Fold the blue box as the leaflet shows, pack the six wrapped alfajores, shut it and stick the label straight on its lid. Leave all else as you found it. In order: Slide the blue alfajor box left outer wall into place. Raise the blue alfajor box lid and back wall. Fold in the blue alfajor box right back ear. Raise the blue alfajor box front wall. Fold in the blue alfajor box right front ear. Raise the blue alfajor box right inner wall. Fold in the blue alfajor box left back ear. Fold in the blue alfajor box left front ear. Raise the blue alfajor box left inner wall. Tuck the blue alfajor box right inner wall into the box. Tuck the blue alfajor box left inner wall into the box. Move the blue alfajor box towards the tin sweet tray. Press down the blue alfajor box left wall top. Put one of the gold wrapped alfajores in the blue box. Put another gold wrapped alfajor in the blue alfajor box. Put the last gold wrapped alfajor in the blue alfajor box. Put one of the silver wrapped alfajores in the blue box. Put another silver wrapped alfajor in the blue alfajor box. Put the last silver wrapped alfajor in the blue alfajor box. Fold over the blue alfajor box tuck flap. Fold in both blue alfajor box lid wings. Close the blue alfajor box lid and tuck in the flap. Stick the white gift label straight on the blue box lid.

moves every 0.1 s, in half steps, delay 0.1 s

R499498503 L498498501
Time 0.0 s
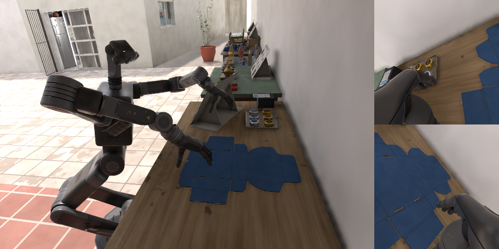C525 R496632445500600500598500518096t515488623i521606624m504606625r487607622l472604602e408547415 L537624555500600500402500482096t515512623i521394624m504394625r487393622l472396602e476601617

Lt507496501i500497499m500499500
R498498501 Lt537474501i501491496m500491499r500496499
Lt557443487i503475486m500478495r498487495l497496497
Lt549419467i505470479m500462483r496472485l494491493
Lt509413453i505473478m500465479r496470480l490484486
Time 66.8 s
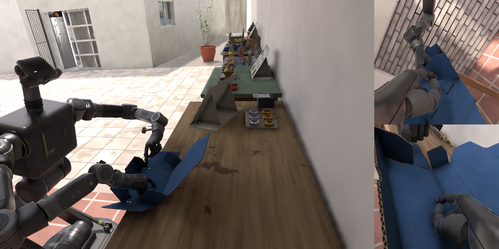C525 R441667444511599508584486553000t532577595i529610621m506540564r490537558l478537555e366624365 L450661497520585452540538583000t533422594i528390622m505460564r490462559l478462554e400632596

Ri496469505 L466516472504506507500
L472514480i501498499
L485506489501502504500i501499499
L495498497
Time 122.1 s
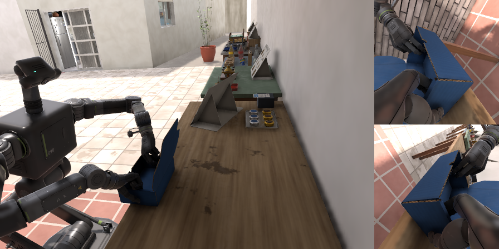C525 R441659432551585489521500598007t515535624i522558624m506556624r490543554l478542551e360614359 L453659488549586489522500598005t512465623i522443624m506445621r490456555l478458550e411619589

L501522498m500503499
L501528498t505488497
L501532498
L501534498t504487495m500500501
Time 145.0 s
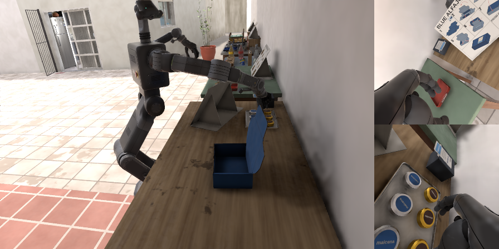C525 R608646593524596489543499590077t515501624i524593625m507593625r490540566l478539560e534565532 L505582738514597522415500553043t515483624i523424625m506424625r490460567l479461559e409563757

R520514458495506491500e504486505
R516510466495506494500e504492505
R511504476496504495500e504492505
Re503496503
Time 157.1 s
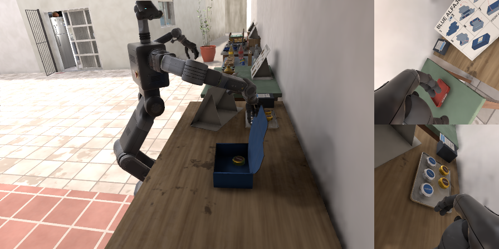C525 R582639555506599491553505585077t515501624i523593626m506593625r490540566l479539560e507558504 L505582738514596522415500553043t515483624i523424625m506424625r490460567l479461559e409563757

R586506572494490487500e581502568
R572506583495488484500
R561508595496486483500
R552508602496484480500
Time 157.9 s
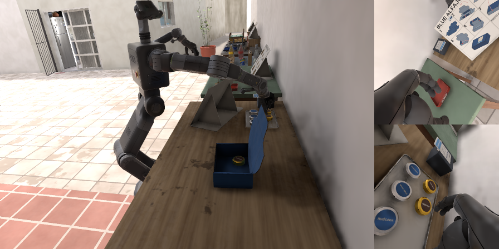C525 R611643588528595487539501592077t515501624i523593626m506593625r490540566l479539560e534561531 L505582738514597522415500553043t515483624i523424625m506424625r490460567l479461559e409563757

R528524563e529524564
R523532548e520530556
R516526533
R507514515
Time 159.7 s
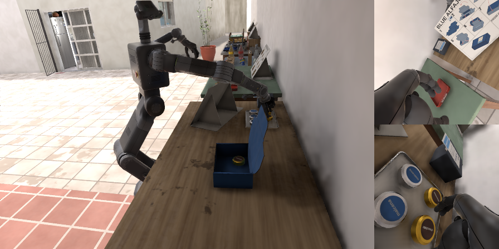C525 R618657603531594487537500593074t515502624i523592626m506592625r490540566l479539560e540573549 L505582738514597522415500553043t515483624i523424625m506424625r490460567l479461559e409563757

R497516500t500506500i500497500m500497500r500500499
R499506498t500502500i500499500m500498500r500500501
Rt500502500i500499500
Rt500499500i500498500m500499500r500500501l500500501
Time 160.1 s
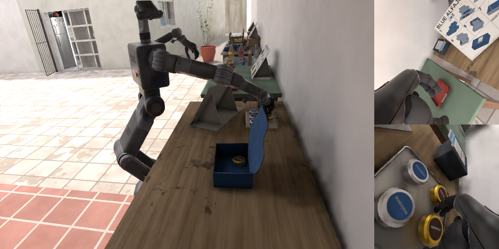C525 R618661603532594487537500593068t515507624i523590626m506589625r490540565l479539559e540576550 L505582738514597522415500553043t515483624i523424625m506424625r490460567l479461559e409563757

Rt500502500m500497500
Rt500503500i500496500m500495500
Ri500496500
Rt500504500i500498500m500498500r500500499l501500499
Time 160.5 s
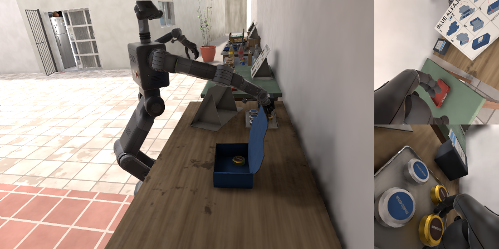C525 R618662603532594487537500593063t515508624i523587625m506585625r490540566l478539560e540577550 L505582738514597522415500553043t515483624i523424625m506424625r490460567l479461559e409563757

Rt500501500i500499500m500498500l501500500
Rt500504500i501495500m500495500
Rt500504500
Ri500495500
Rt500503500i500499500
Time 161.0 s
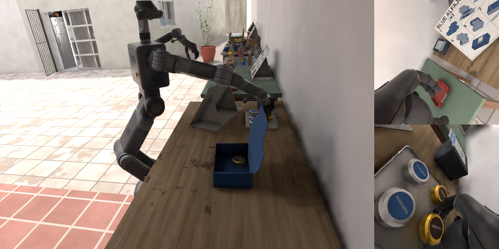C525 R618662603532594487537500593055t515512624i524582626m506581625r490540566l479539560e540577550 L505582738514597522415500553043t515483624i523424625m506424625r490460567l479461559e409563757

Rt500509499i499497499m500497499r500501498l500501498
Rt501514499i499494500m500494499r500500497l500500497
Ri499494500r500500497l501500497
Rt501514498i499491499m500492498r500500497l501500497
Rm500491498r500500497
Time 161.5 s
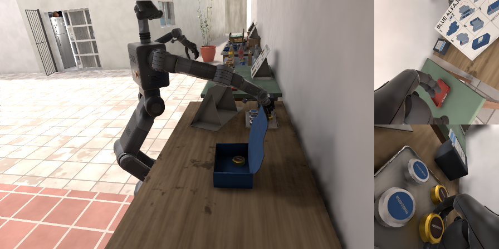C525 R618662603532594487537500593051t515515624i524581626m506579625r490540563l479539557e540577550 L505582738514597522415500553043t515483624i523424625m506424625r490460567l479461559e409563757

Rt500514498i500491499r500500497l500500498
R499492498m500493499r500500497l500500498
R499484498
R499464498t501515498r500501498l500501498
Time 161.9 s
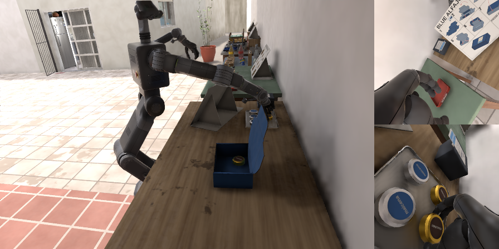C525 R618662603531594487537500593049t515514624i524580625m506578625r490540560l479539554e540576550 L505582738514597522415500553043t515483624i523424625m506424625r490460567l479461559e409563757

R496448498e505458483
R490430485e498438466
R482428465r499501499l500501499e490438449
R472436443e480448434
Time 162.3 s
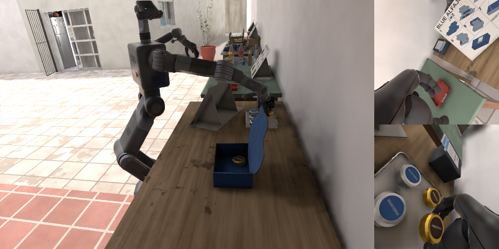C525 R617653603532594487537500593049t515514624i524580625m506578625r490541558l479540552e540569547 L505582738514597522415500553043t515483624i523424625m506424625r490460567l479461559e409563757

R464452427501502504500
R459468412502506509500r500501499l500501499
R455478400504512515500
R453484394504516517500
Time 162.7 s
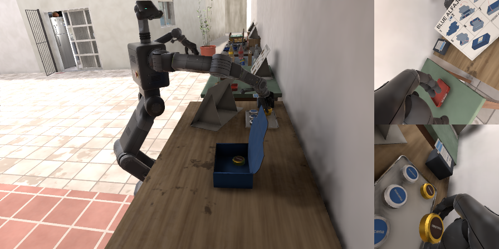C525 R611643590530595487538500592049t515514624i524580625m506578625r490542557l478541551e534561532 L505582738514597522415501553043t515483624i523424625m506424625r490460567l479461559e409563757

R450486397505516519500
R445488400505516519500e444490434
R439490408505514516500e442490438
R425488420504510515500
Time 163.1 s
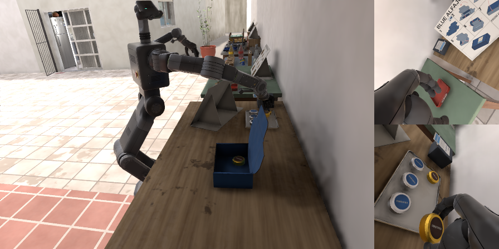C525 R601641569517598488548502588049t515514624i524580625m506578625r490542556l478542551e523559518 L505582738514597522415500553043t515483624i523424625m506424625r490460567l479461559e409563757

R411490431503508513500
R399490443503508513500
R394492449504508512500
R391492454504506512500
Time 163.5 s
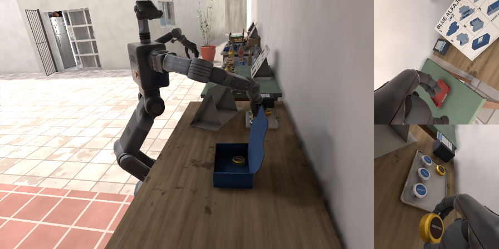C525 R585639555508599490553505585049t515514624i524580625m506578625r490542556l478542551e508558505 L505582738514597522415500553043t515483624i523424625m506424625r490460567l479461559e409563757

R392494456503506510500
R389494456502506509500e389506461
R393494453503506507500e387510468
R402494448503506507500e390508476
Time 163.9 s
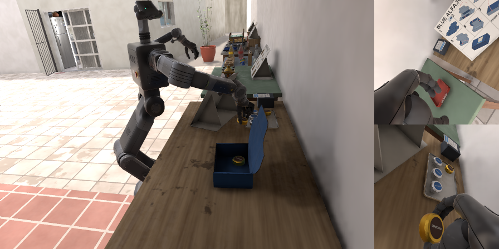C525 R563638546501600492556506582049t515514624i524580625m506578625r490542556l478542551e488559496 L505582738514597522415500553043t515483624i523424625m506424625r490460567l479461559e409563757

R415496443503506507500e399502484
R436496434502508506500e414504492
R455498426501510504500e428506497
R478498412497512497500e436508500
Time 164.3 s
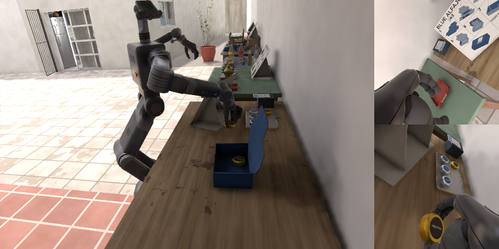C525 R546637535497600494560506580049t515514624i524580625m506578625r490542556l478542551e468560492 L505582737514597522415501553043t515483624i523424625m506424625r490460567l479461559e409563757

R491500399493514488500e441510504
R499500390486516480500e440510505
R502502388484518477500t502515498r500501499e447514507
R505502385481518474500
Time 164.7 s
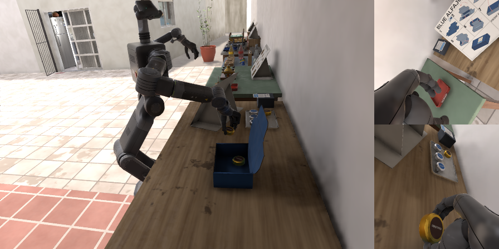C525 R543637516503599491567505574049t515514624i524580625m506578625r490542556l478542551e455562493 L505582737514596522415501553043t515483624i523424625m506424625r490460567l479461559e409563757

R506502384480518472500
R507504391481514477500
R508506401486510483500
R509508410492506491500
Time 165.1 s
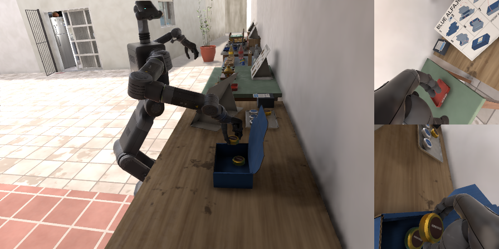C525 R544638493518596478576501565049t516514624i524580625m506578625r490543556l478542551e447566494 L505582737514596522415501553043t515483624i523424625m506424625r490460567l479461559e409564757

R510510420
R510516433
R508520447
R505514468
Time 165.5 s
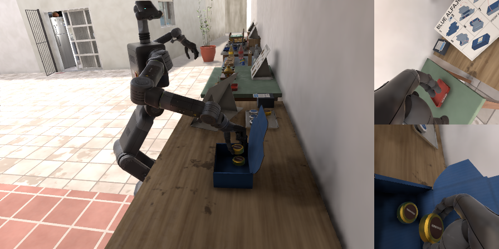C525 R546641476522594474577499563049t516514624i524580625m506578625r490543556l478542551e449572495 L505582737514596522415501553043t515483624i523424625m506424625r490460567l479461559e409564757

hold
hold
R500498503497500500500
R501498502
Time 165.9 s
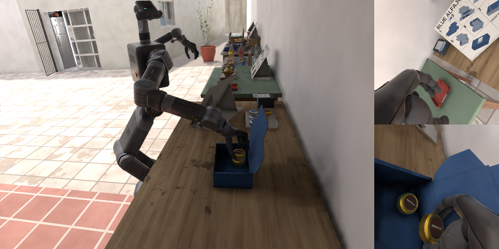C525 R546643472522594474577499563049t516514624i524580625m506578625r490543556l478542551e451574495 L505582737514596522415501553043t515483624i523424625m506424625r490460567l479461559e409564757

hold
R503520503
R503558503
R503580503
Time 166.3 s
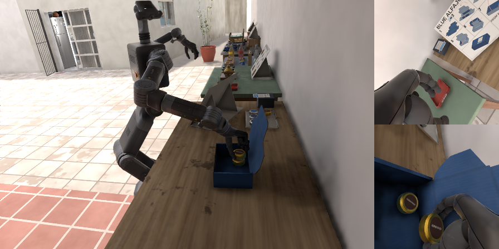C525 R546644472522594473577500563049t516514624i524580625m506578625r490543556l478542551e451575495 L505582737514596522415501553043t515483624i523424625m506424625r490460567l479461559e409564757

R504574502
R503558503
R501540504
R500524503
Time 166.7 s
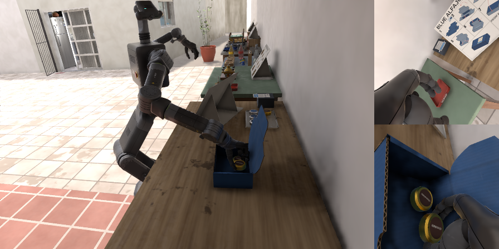C525 R547658472522594474577500563049t516514624i524580625m506578625r490543556l478542551e455583497 L505582737514596522415500553043t515483624i523424625m506424625r490460567l479461559e409564757

R501510502
Rt500508500i499496500m500497500
R501500502t500501500i501500500m500499500
Rt500499500i500501500m500501500
